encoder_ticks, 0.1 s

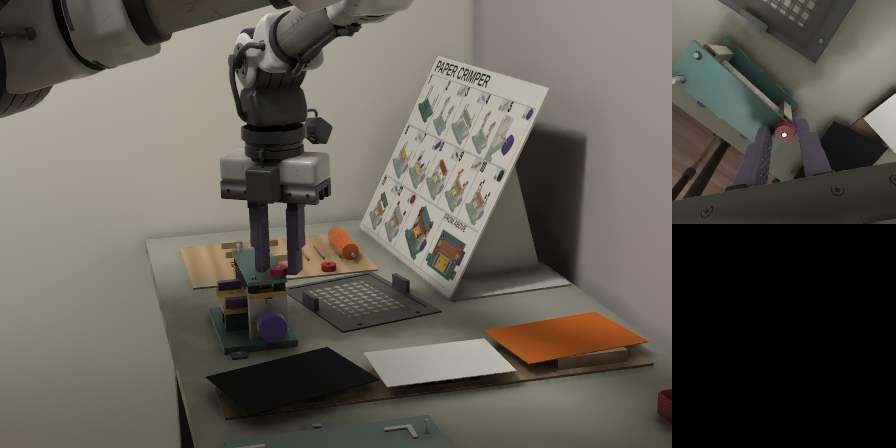R joints 23 106 -105 135 -88 68 46, 494 222 820, -1 0 -100, 90 -44 -1, 28. Torso joints 604. Base. Camera 429 -958 1191, 10 96 -27, 99 -12 -3
2311,3258,855,3584,1046,2820,2568,28,604,0,0,2048

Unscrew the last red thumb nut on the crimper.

2313,3256,856,3586,1042,2820,2928,28,604,0,0,2048
